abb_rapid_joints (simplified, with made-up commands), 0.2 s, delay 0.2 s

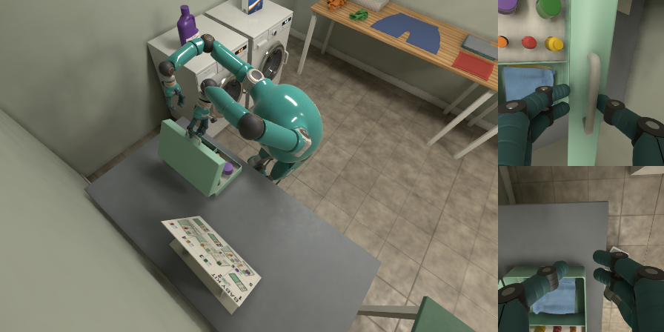R joints 129 89 -94 97 -69 88 8, 512 -333 982, 2 6 -100, -89 -45 -4, 28, tips 0 -23 145, 12 22 147, -12 22 146. L joints 156 36 -96 96 -78 91 112, 491 -15 1084, 47 23 -85, 77 37 53, 27, tips 0 24 146, 12 -20 147, -12 -20 147. Torso joints 391. Base. Camera 589 702 1967, -25 -45 -86, -91 42 5
T_ROB_R: MoveAbsJ [128.9,88.8,-93.6,97.5,-69.0,87.9,8.1], v10, fine, tool0;
T_ROB_R: g_MoveTo 27.7;
T_ROB_R: Set_thumb [0.0,-23.1,145.2];
T_ROB_R: Set_index [11.5,21.6,146.5];
T_ROB_R: Set_middle [-11.5,21.8,146.4];
T_ROB_L: MoveAbsJ [156.3,36.4,-95.7,95.6,-78.0,90.8,111.7], v10, fine, tool0;
T_ROB_L: g_MoveTo 27.3;
T_ROB_L: Set_thumb [0.0,24.0,146.2];
T_ROB_L: Set_index [11.5,-20.4,146.9];
T_ROB_L: Set_middle [-11.5,-20.5,146.6];
Set_torso [391.2];
Set_base [0.0,0.0,0.0];

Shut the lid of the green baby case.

T_ROB_R: MoveAbsJ [129.0,88.9,-93.5,97.5,-69.0,88.0,8.1], v10, fine, tool0;
T_ROB_R: Set_thumb [0.0,-22.8,145.3];
T_ROB_R: Set_index [11.5,21.8,146.5];
T_ROB_R: Set_middle [-11.5,21.9,146.3];
T_ROB_L: MoveAbsJ [154.8,31.4,-92.7,103.6,-80.3,92.0,125.1], v200, fine, tool0;
T_ROB_L: g_MoveTo 45.4;
T_ROB_L: Set_thumb [0.0,31.7,145.9];
T_ROB_L: Set_index [11.5,-31.2,146.9];
T_ROB_L: Set_middle [-11.5,-31.3,146.6];
Set_torso [390.3];
Set_base [-0.1,0.1,0.0];
